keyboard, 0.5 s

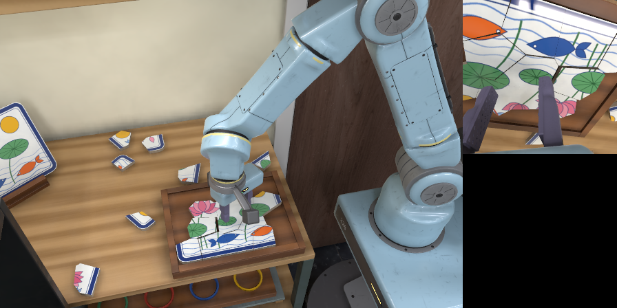R -12 730 524, -1 99 -11, -76 -7 -64, 47. Base. Camera 1648, 0 73 69, 100 1 0

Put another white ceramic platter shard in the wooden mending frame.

> a63 w54 k1 q47 l5
